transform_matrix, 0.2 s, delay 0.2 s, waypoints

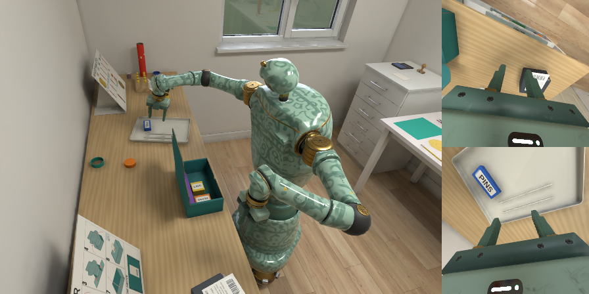R 534 -475 136, 11 -11 -99, -84 52 -16, 65. L 459 359 193, 17 0 -99, -1 100 -1, 40. Base. Camera 815 814 972, -37 -69 -62, -90 42 6
right matrix: -0.535 -0.837 0.113 0.534 -0.844 0.524 -0.114 -0.475 0.036 -0.156 -0.987 0.136; gripper: 0.065
left matrix: -0.986 -0.015 0.166 0.459 -0.016 1.000 -0.005 0.359 -0.166 -0.007 -0.986 0.193; gripper: 0.040
base: 0.000 0.000 0.000

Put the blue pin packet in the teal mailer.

right matrix: -0.183 -0.968 0.173 0.560 -0.979 0.163 -0.121 -0.581 0.089 -0.192 -0.977 0.135
left matrix: -0.986 -0.015 0.163 0.460 -0.016 1.000 -0.006 0.359 -0.163 -0.009 -0.987 0.194
base: 0.001 0.000 0.001
